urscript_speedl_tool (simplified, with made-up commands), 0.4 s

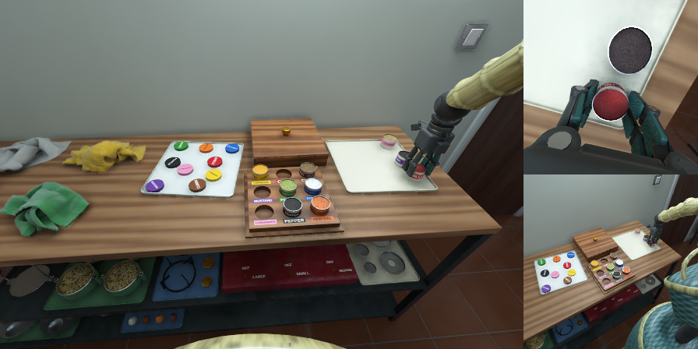R 541 513 620, 0 100 0, 100 0 7, 51. Base. Head 1 41. Camera 1382, 0 66 75, 100 0 0

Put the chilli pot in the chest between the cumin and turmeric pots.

speedl(in_tool([0.001, -0.038, -0.034, 0.00, 0.00, 0.00]), a=5)
rq_move(161)
set_base([0.000, 0.000, 0.000])
set_head([0.00, 0.00])
